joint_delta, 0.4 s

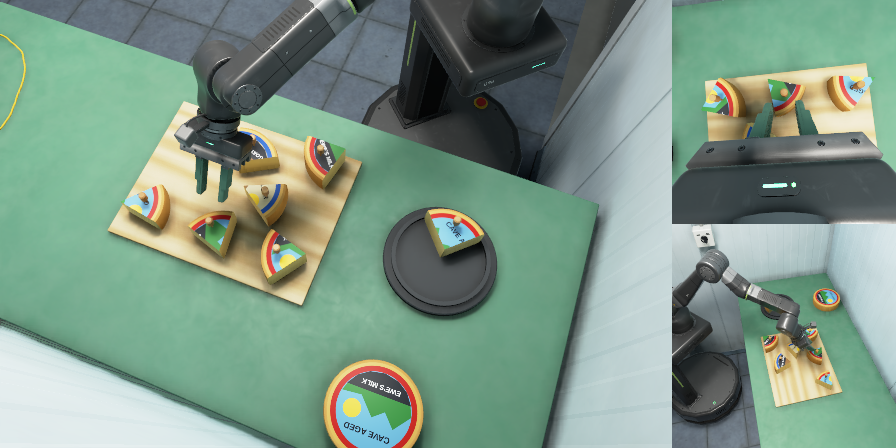R joints 74 55 52 22 45 -41, 269 -727 961, 39 -38 -84, -71 -71 0, 32. Torso joints 461. Camera 744 -684 1826, -35 14 -92, 38 92 0

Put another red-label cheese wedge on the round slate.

R496510495496493509497
